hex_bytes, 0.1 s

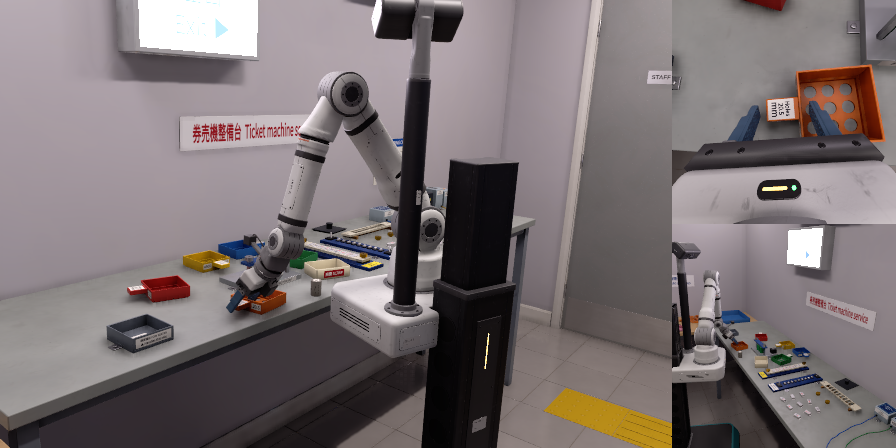R -216 543 1437, -51 80 33, 53 -1 85, 70. Base. Camera 576, 1 22 97, 100 -4 0

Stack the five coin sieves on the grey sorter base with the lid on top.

7FB80381780080080075D800800800
